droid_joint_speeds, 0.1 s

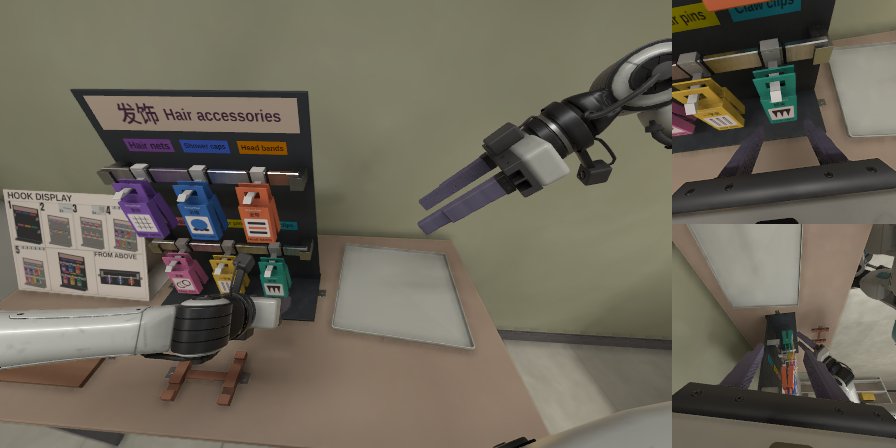R joints 119 88 -93 118 -59 76 -19, 406 -278 354, 33 56 -76, -80 59 9, 73. L joints 89 28 -112 118 -144 63 88, 494 29 102, 59 -23 -77, -36 -93 0, 74. Torso joints 357. Base. Head -18 38. Camera 152 -26 578, 75 -24 -62, -31 -95 0

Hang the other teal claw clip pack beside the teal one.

[0.04, 0.01, -0.05, 0.02, -0.01, -0.02, 0.00, 0.43, 0.29, 0.12, 0.09, 0.30, 0.79, 0.15, -0.23, 0.42, 0.006, 0.000, 0.000, 0.00, 0.00, 0.00]
